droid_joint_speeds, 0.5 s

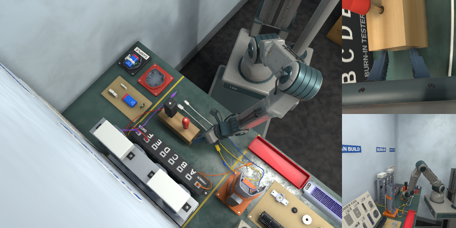R joints -28 41 -30 138 64 -25 -119, 456 -138 43, 30 -63 -72, -77 28 -57, 35. Torso joints 464. Camera 804 -52 1351, -30 -17 -94, -37 93 -5

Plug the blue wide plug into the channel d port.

[0.01, 0.00, 0.00, 0.00, -0.02, 0.00, 0.01, 0.68, 0.000]
